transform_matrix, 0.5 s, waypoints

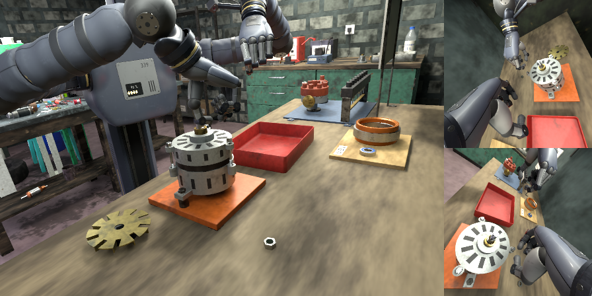R 581 -45 188, 0 0 -100, 3 100 0, 5, tips 17 32 106, 18 62 108, 7 43 74, -10 40 66, -22 39 59. L 497 129 252, 0 0 -100, -72 70 0, 24, tips 16 -17 108, 17 -67 108, 6 -44 74, -10 -40 66, -21 -39 60. Camera 1002 -344 345, -75 55 -37, 62 78 -9
right matrix: -1.000 0.029 0.000 0.581 0.029 1.000 -0.001 -0.045 0.000 -0.001 -1.000 0.188; gripper: 0.005; thumb: 0.017 0.032 0.106; index: 0.018 0.062 0.108; middle: 0.007 0.043 0.074; ring: -0.010 0.040 0.066; little: -0.022 0.039 0.059
left matrix: -0.698 -0.716 0.003 0.497 -0.716 0.698 0.001 0.129 -0.003 -0.002 -1.000 0.252; gripper: 0.024; thumb: 0.016 -0.017 0.108; index: 0.017 -0.067 0.108; middle: 0.006 -0.044 0.074; ring: -0.010 -0.040 0.066; little: -0.021 -0.039 0.060

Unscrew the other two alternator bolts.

right matrix: -0.918 0.396 -0.001 0.576 0.396 0.918 -0.001 -0.065 0.001 -0.002 -1.000 0.192; gripper: 0.006; index: 0.017 0.062 0.108; middle: 0.007 0.044 0.074; ring: -0.010 0.041 0.066; little: -0.021 0.039 0.059
left matrix: -0.876 -0.483 -0.002 0.489 -0.483 0.876 -0.001 0.102 0.002 0.000 -1.000 0.239; gripper: 0.010; thumb: 0.017 -0.026 0.106; index: 0.018 -0.061 0.107; ring: -0.010 -0.041 0.066
